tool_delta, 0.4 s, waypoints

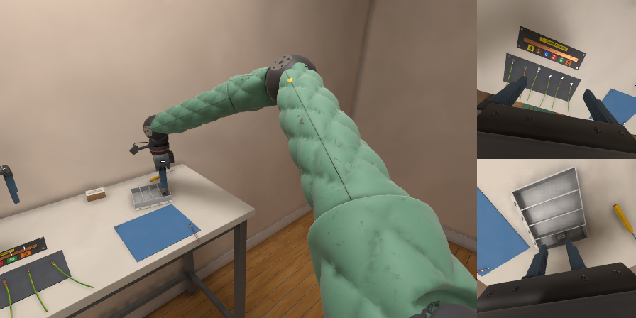R -275 468 860, 0 100 1, -38 -1 93, 35. L -584 347 506, 0 100 0, 66 0 75, 110. Camera 526, 0 40 92, 100 -1 0

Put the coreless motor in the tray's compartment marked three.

R489449502500500541498 L500500500500500500500
